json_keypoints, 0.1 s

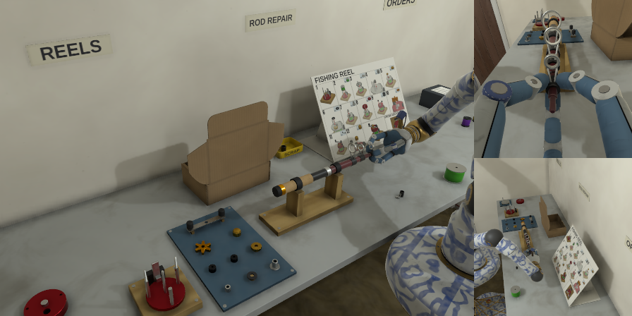R 405 -161 110, 24 97 -8, 81 -24 -54, 9, tips 0 -13 146, 11 6 146, -11 6 146. Base. Camera -6 865 703, 60 -62 -51, -73 -69 -1
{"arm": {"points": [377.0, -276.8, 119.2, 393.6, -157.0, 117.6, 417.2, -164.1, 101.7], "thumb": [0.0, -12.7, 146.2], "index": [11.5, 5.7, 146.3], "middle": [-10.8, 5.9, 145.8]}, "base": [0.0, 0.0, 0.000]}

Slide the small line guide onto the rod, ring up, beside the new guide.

{"arm": {"points": [379.0, -271.7, 118.0, 399.3, -153.1, 115.0, 415.5, -157.8, 104.2], "thumb": [0.0, 2.0, 138.4], "index": [-7.4, -6.2, 133.5], "middle": [6.1, -2.2, 135.7]}, "base": [0.0, 0.2, 0.000]}
